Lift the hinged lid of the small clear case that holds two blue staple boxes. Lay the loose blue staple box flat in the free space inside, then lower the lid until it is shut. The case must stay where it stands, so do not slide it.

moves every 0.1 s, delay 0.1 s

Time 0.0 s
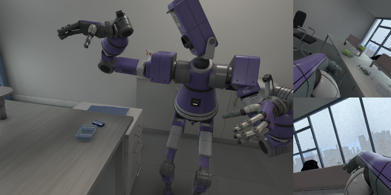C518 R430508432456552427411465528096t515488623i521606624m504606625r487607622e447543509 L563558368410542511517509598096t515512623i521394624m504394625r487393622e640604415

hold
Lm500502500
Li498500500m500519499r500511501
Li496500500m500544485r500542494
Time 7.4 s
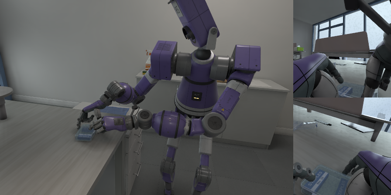C518 R436608440492592463401490495049t515503625i516590626m506544574r490540566e487596525 L448604430423560522559553560026t515482624i515425625m506457574r490460566e573589421

Rt500503500i500496500 L498503499e498499502
Rt500503500i500501500 L497503499e497500503
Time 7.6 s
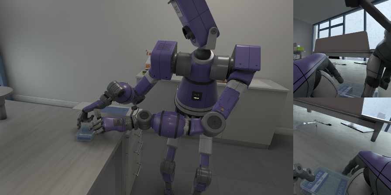C518 R436608440492592463401490495046t515505625i516589626m506544574r490540566e487596525 L447605430423560522559553560026t515482624i515425625m506457574r490460566e573588421

Rt500510500i500489500m500500499r500500499 L497502500e497500502
R500501500t501523498i501476498m500500497r500500497 L496501500e496498501
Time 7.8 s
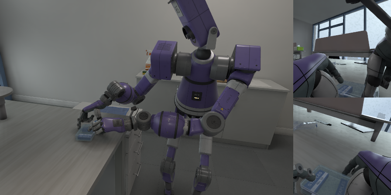C518 R436608440492592463401490495046t515505625i516589626m506544574r490540566e488596525 L446605430423560522559553560026t515482624i515425625m506457574r490460566e572588422

R500502500t501533495i502465494 L496501500e496496500
R500505501m500500497r500500497 L496500500e496495499
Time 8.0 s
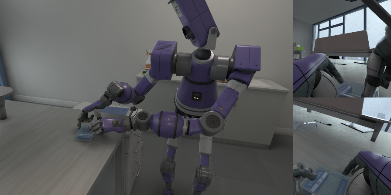C518 R436608440492592463401490495043t516507625i515586626m506544572r490540564e487596525 L446605430423560522559553560026t515482624i515425625m506457574r490460566e571588422

R500507501t501535494i503465493m500500497r500500497 L496500500e496496499
R500509502t501534494m500500497 L496500500e496497500
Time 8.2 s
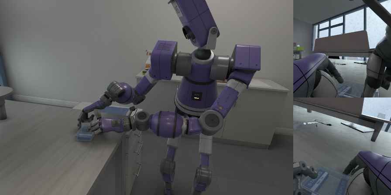C518 R436608440492592462401489495042t516507624i515586625m506544571r490540562e488596525 L445605430423560522559553560026t515482624i515425625m506457574r490460566e570587422

R500511502501500500500m500500497r500500497 L495500500e496498502
R500511501 L495500500e496498502
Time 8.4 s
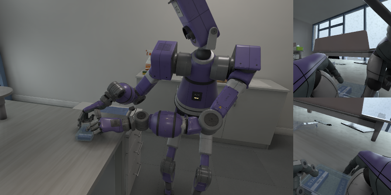C518 R436609440492592462401489494042t517508624i515586625m506544569r490540561e488596526 L444605430423560522559553560026t515482624i515425625m506457574r490460566e569586422

R500511501t498534495m500500497r500501497 L495501500e496498502
R501511501 L496500500
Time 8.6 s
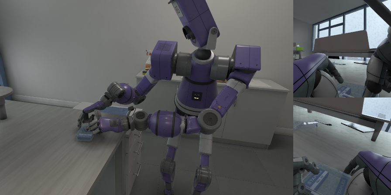C518 R436609440492592462401489494042t518508624i515586625m506544567r490540559e489596526 L443605430423560522559553560026t515482624i515425625m506457574r490460566e568586423

Rt499534494m500500497r500501498 L496499500
R502512501 L497498500
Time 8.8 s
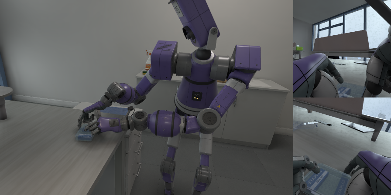C518 R436609440492592462401489494042t518508624i515586625m506544565r490541558e489596526 L443605430423560522559553560027t515483624i515425625m506457574r490460566e568585423

R502512501m500501498r500501499 L497497500t500498500
R502512501 L497497499t501497500
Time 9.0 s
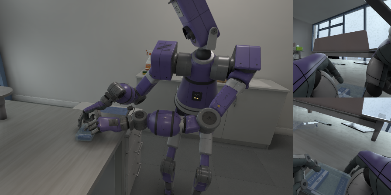C518 R436609440492592462401489494042t519509624i515587625m506544564r490541557e489597526 L442605430423560522559553560028t514484624i515425625m506457574r490460566e567585423

R502513501 L497497500t502496500
L497497500t503494500
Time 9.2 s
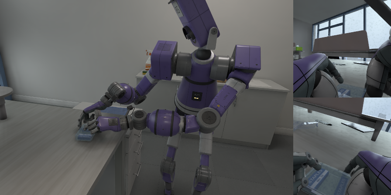C518 R436609440492592462401489494042t519510624i515588625m506545563r490542557e489597526 L442604430423560522559553560030t513486624i515425625m506457574r490460566e567584423

R502513501 L497496500t504493500
R502513500 L497496500t505491500
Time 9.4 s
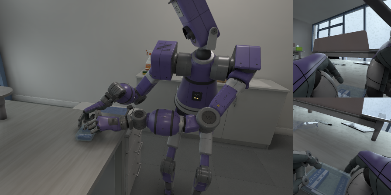C518 R437609441492592462401489494042t519510624i515588625m506545563r490542556e489597527 L442604430424561522559553560031t512487624i515425625m506457574r490460566e567584423

R502514500 L497496500t506490500
L497495500t507488500
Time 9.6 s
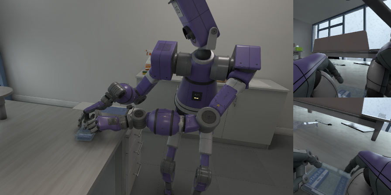C518 R437609441492592462401489494041t519510624i515589625m506545563r490542556e489597527 L442603430424561522559553560031t512487625i515425625m506457574r490460566e566584423

L497496500t507488500
Lt507487499
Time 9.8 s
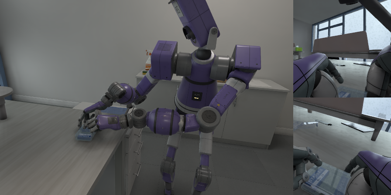C518 R437609441492592462401489494041t519511624i514589625m506545563r490542556e489597527 L442603430424561522560553560031t512486625i515425625m506457574r490460566e566583422

Lt507486499
L496500500t508486498
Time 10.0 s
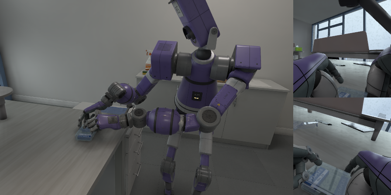C518 R437609441492592462401489494041t520511624i514589625m506545563r490542556e489597527 L442602430424561522560553560030t513486625i515425625m506457574r490460566e566583422

R502513500 Lt508485498
hold
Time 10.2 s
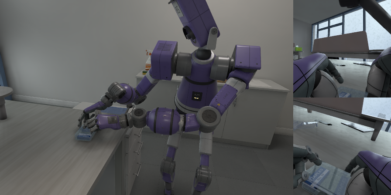C518 R437609441492592462401489494041t520511624i514590625m506545563r490542556e489597527 L442602430424561522560553560028t515483625i515425625m506457574r490460566e566583421

Lt505488498
Lt502495499
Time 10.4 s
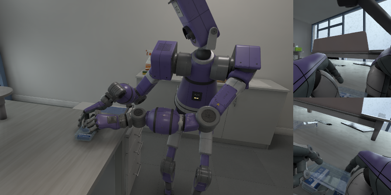C518 R437609441492592462401489494041t520511624i514589625m506545563r490542556e490597527 L441602430424561522560553560019t519475624i515425625m506457574r490460566e566582422

Lt501498500
R502510500t498515499i502480500 L500499499t499500500
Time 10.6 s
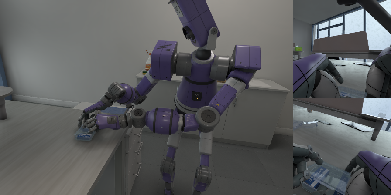C518 R437609441492592462401490494041t520511624i514589625m506545563r490542556e489597527 L441602430423560522559553560018t519474624i515425625m506457574r490460566e566583422

R501504500t501500500i500500501 L501499500t499501500
R501501500t500499500i500501500 L503500499t499502500
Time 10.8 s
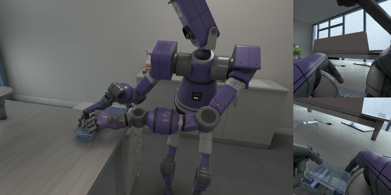C518 R437610441493592462401490494042t521511624i514590625m506545563r490542556e489597527 L441602430423560522559553560019t518475624i515425625m506457574r490460566e566583422

R501500499t500498500i500501500 L503500499t499502500
Rt499498500i500501500 L503499500t498503500
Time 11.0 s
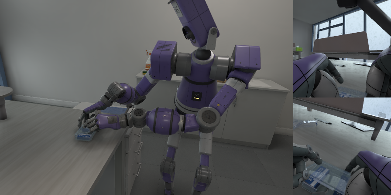C518 R437609441493593463401490494044t521509624i514592625m506545563r490542556e489597526 L442602430423560522559553560020t518476624i515425625m506457574r490460566e566583422

Rt499498500i500501500 Lt498504500
R500500501499500501500t497489500i500506500m500499504r500499503 L500500500t498504501
